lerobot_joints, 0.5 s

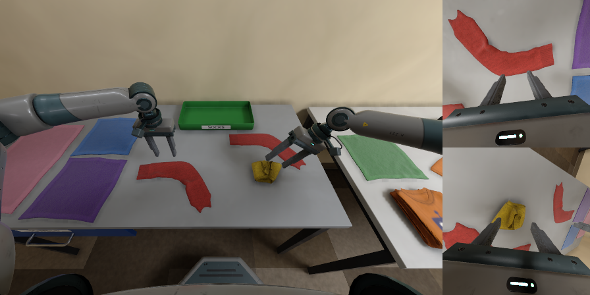R joints 83 63 -98 114 -74 54 -138, 522 -229 892, -1 54 -84, 0 84 54, 84. L joints 87 46 -94 113 85 -85 67, 557 231 902, 0 0 -100, 0 100 0, 61. Torso joints 700. Base. Head 0 49. Camera 133 -1 1422, 66 0 -75, 0 -100 0
{"right_j1.pos": 83.4, "right_j2.pos": 63.0, "right_j3.pos": -98.3, "right_j4.pos": 113.8, "right_j5.pos": -74.2, "right_j6.pos": 54.3, "right_j7.pos": -138.5, "right_grip.pos": 66, "left_j1.pos": 86.5, "left_j2.pos": 46.2, "left_j3.pos": -93.7, "left_j4.pos": 112.6, "left_j5.pos": 85.0, "left_j6.pos": -85.1, "left_j7.pos": 66.8, "left_grip.pos": 47, "t1.pos": 699.7, "forward.pos": 0.0, "left.pos": 0.0, "turn_left.pos": 0.0, "pan.pos": -0.1, "tilt.pos": 48.7}

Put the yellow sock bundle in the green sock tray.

{"right_j1.pos": 92.8, "right_j2.pos": 51.5, "right_j3.pos": -103.7, "right_j4.pos": 118.7, "right_j5.pos": -89.5, "right_j6.pos": 68.8, "right_j7.pos": -114.1, "right_grip.pos": 88, "left_j1.pos": 86.4, "left_j2.pos": 46.2, "left_j3.pos": -93.8, "left_j4.pos": 112.6, "left_j5.pos": 84.8, "left_j6.pos": -84.9, "left_j7.pos": 66.8, "left_grip.pos": 47, "t1.pos": 701.7, "forward.pos": 0.0, "left.pos": 0.1, "turn_left.pos": 0.0, "pan.pos": 0.0, "tilt.pos": 48.7}
